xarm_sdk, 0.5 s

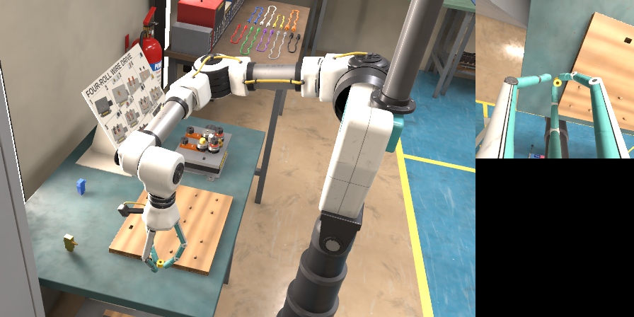R 389 163 45, 0 0 -100, -14 -99 0, 18, tips 0 -15 199, 14 8 199, -14 7 200. Camera 86 879 918, 17 -80 -57, -95 -29 12
arm.set_servo_cartesian([389.3, 163.3, 45.3, -179.9, -0.1, -8.3])
arm.set_gripper_position(90)
arm.move_thumb(0.0, -15.5, 199.4)
arm.move_index(13.8, 7.7, 199.5)
arm.move_middle(-13.8, 7.5, 199.6)

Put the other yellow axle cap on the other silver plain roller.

arm.set_servo_cartesian([389.0, 163.4, 68.6, -180.0, 0.0, -8.3])
arm.set_gripper_position(74)
arm.move_thumb(0.0, -15.7, 199.8)
arm.move_index(10.9, 7.6, 198.7)
arm.move_middle(-9.9, 7.4, 198.7)
